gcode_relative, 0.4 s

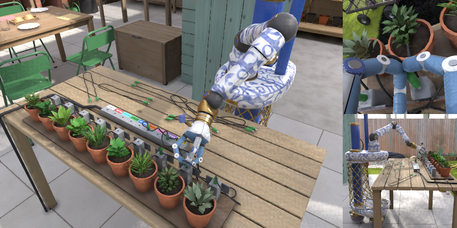R 708 107 129, 88 14 -46, -32 -55 -77, 1, tips 0 -4 133, 11 6 133, -8 5 133. Base. Camera 1185 421 736, -64 -49 -58, -60 80 -1

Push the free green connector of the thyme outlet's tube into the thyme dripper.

G91 G1 X1.1 Y1.8 Z-7.8 A0.0 B0.0 C0.0 S0.4
